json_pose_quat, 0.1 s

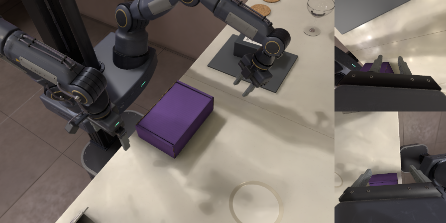R 352 -279 181, 0 0 -100, -100 6 0, 110. L 566 161 78, -33 -20 -92, 87 -45 -22, 45. Base. Camera 833 -559 940, -40 46 -79, 82 56 -10
{"right": {"position": [0.352, -0.279, 0.181], "rotation": [0.002, -0.686, 0.728, 0.000], "gripper": 0.110}, "left": {"position": [0.566, 0.161, 0.078], "rotation": [0.007, -0.827, -0.526, 0.197], "gripper": 0.045}, "base": [0.000, 0.000, 0.000]}

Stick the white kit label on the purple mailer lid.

{"right": {"position": [0.352, -0.292, 0.182], "rotation": [-0.001, -0.685, 0.728, -0.001]}, "left": {"position": [0.570, 0.194, 0.083], "rotation": [0.071, -0.827, -0.536, 0.157]}}
